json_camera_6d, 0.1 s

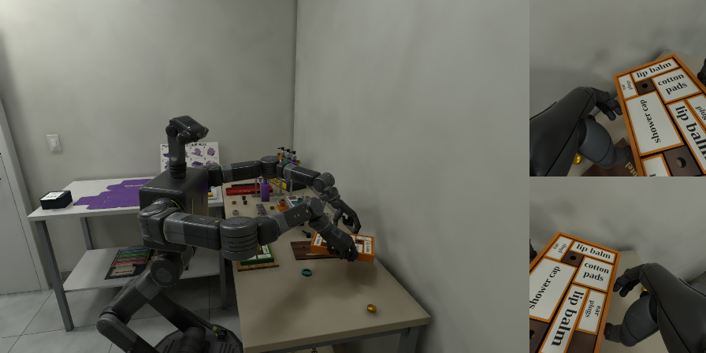R 272 277 1038, 13 81 57, 88 18 -44, 50, tips 13 14 124, 24 79 126, 6 79 125, -10 40 66, -22 39 60. L 326 229 1179, -10 99 3, -98 -10 20, 50, tips 15 -15 125, 24 -80 125, 6 -79 125, -10 -40 66, -21 -39 60. Base. Camera 719, 0 -95 -32
{"right": {"position": [0.272, 0.277, 1.038], "rotation": [0.462, -0.560, 0.688, 0.878, 0.179, -0.444], "gripper": 0.050, "thumb": [0.013, 0.014, 0.124], "index": [0.024, 0.079, 0.126], "middle": [0.006, 0.079, 0.125], "ring": [-0.010, 0.040, 0.066], "little": [-0.022, 0.039, 0.060]}, "left": {"position": [0.326, 0.229, 1.179], "rotation": [-0.197, 0.010, -0.980, -0.975, -0.104, 0.195], "gripper": 0.050, "thumb": [0.015, -0.015, 0.125], "index": [0.024, -0.080, 0.125], "middle": [0.006, -0.079, 0.125], "ring": [-0.010, -0.040, 0.066], "little": [-0.021, -0.039, 0.060]}, "base": [0.000, 0.000, 0.000]}

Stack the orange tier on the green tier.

{"right": {"position": [0.246, 0.262, 1.062], "rotation": [0.532, -0.555, 0.639, 0.833, 0.207, -0.513], "gripper": 0.050, "thumb": [0.023, 0.014, 0.125], "index": [0.026, 0.078, 0.126], "middle": [0.006, 0.079, 0.125], "ring": [-0.010, 0.040, 0.067], "little": [-0.021, 0.039, 0.060]}, "left": {"position": [0.309, 0.223, 1.184], "rotation": [-0.298, -0.017, -0.955, -0.944, -0.146, 0.297], "gripper": 0.052, "thumb": [0.024, -0.012, 0.125], "index": [0.026, -0.080, 0.125], "middle": [0.006, -0.079, 0.125], "ring": [-0.010, -0.040, 0.065], "little": [-0.021, -0.039, 0.060]}, "base": [0.000, 0.000, 0.000]}
